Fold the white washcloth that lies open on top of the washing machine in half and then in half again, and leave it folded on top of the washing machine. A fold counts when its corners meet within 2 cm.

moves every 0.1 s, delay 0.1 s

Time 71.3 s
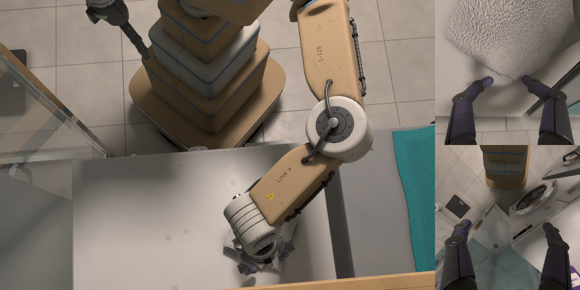C577 R451718361500600500576500435126t500426646i500574647e415640399 L530763245519595475591492540051t500534646i500467646e550673296

L501506501
L500506501
L500506502
L500505502
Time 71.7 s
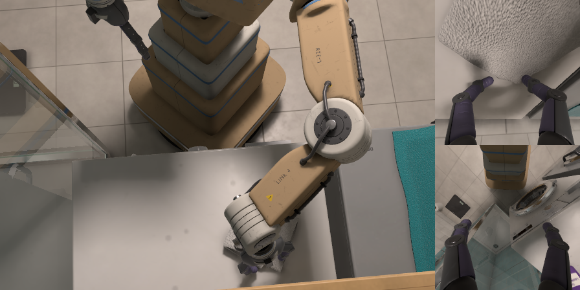C577 R451718361500600500576500435126t500426646i500574647e415640399 L530765245519595476591492540051t500534646i500467646e549674296

L500505501
L500505501
L500505501
L500505501
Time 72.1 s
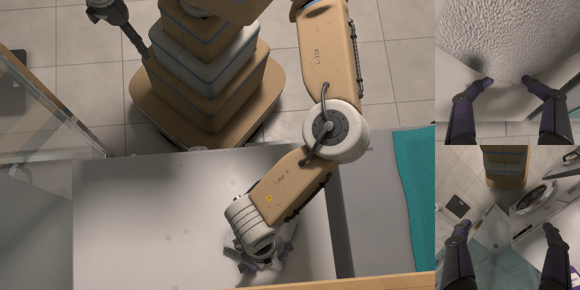C577 R451718361500600500576500435126t500426646i500574647e415640399 L530767245519595475591492540050t500534646i500467646e549675296

L500500501t500501500
hold
hold
hold
